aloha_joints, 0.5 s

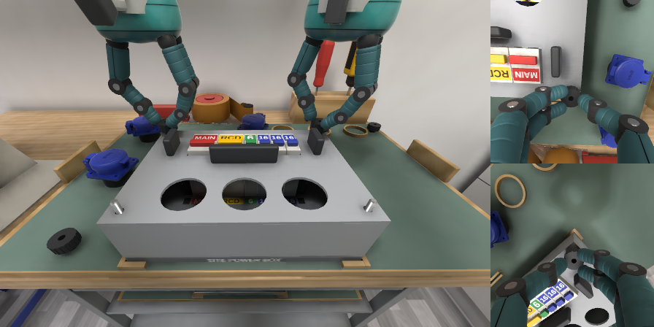R joints 111 52 -101 104 103 -67 -161, 446 -109 116, 0 0 -100, -63 -78 0, 11, tips 0 -15 145, 12 14 146, -12 14 147. L joints 131 45 -128 105 -59 48 151, 445 115 115, 0 1 -100, 0 100 1, 12, tips 0 15 146, 12 -13 146, -12 -14 146. Torso joints 472. Base. Head 0 37. Camera 194 0 217, 80 0 -60, 0 -100 0
[2.279, 0.780, -2.236, 1.825, -1.026, 0.841, 2.633, 0.09, 0.000, 0.015, 0.146, 0.012, -0.013, 0.146, -0.012, -0.014, 0.146, 1.940, 0.911, -1.756, 1.821, 1.801, -1.177, -2.814, 0.09, 0.000, -0.015, 0.145, 0.012, 0.014, 0.146, -0.012, 0.014, 0.147, 0.472, 0.000, 0.000, 0.000, -0.002, 0.648]

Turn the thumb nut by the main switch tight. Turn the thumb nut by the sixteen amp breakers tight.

[2.162, 0.849, -2.072, 1.823, -1.166, 0.953, 1.597, 0.09, 0.000, 0.015, 0.146, 0.012, -0.014, 0.146, -0.012, -0.014, 0.146, 1.986, 0.904, -1.825, 1.825, 1.820, -1.127, -2.002, 0.09, 0.000, -0.015, 0.145, 0.012, 0.014, 0.146, -0.012, 0.014, 0.146, 0.471, 0.000, 0.000, 0.000, -0.002, 0.646]
